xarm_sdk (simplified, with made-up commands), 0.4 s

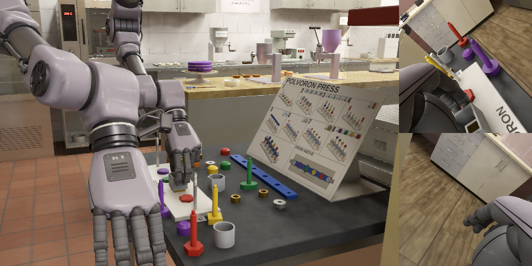R 620 59 124, 0 0 -100, 100 0 0, 96, tips 15 -12 123, 26 105 124, 5 106 125, -16 106 122, -40 102 103. L 189 252 47, 0 0 -100, -100 0 0, 33, tips 15 -22 124, 23 -70 125, 5 -70 125, -12 -43 56, -28 -40 51. Base. Camera 1044 -31 397, -90 36 -25, 37 93 0
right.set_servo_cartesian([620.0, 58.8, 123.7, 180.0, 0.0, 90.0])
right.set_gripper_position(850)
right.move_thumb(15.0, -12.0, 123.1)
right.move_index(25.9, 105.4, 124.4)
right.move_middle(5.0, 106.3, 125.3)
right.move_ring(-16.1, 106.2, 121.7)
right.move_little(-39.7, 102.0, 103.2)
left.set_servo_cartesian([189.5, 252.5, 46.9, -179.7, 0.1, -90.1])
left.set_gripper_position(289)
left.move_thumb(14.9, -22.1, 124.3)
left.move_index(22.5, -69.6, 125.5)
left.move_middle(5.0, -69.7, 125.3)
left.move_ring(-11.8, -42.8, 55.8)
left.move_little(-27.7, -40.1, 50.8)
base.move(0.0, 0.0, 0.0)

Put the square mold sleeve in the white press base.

right.set_servo_cartesian([619.9, 58.8, 123.6, 180.0, 0.0, 90.0])
left.set_servo_cartesian([189.4, 252.9, 37.5, -179.8, 0.1, -90.1])
left.set_gripper_position(156)
left.move_thumb(16.9, -42.2, 119.2)
left.move_index(21.6, -59.2, 123.1)
left.move_middle(5.0, -59.3, 121.9)
left.move_ring(-11.6, -42.4, 56.2)
left.move_little(-27.4, -39.8, 51.1)
